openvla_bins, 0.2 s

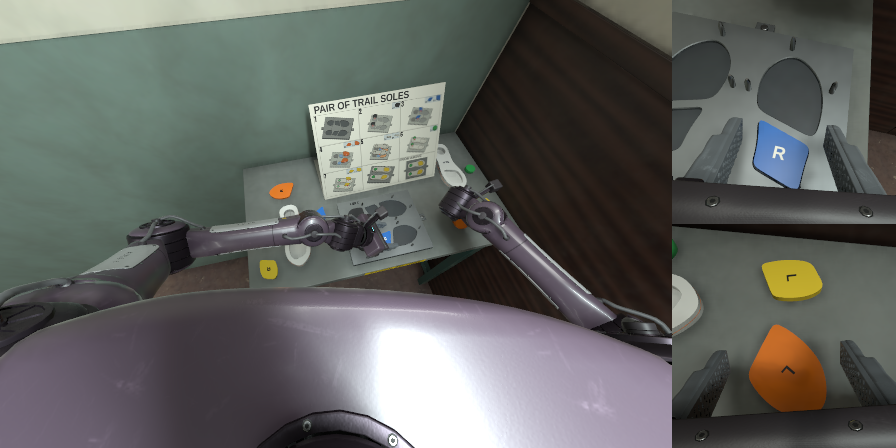R 424 -42 717, 61 5 79, 46 79 -40, 87. L 157 35 681, 69 5 72, 37 83 -42, 64. Base. Camera 1533, 0 -45 -89

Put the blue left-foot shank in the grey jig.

128 128 128 128 128 128 203 115 116 118 128 118 109 150 128 128 128
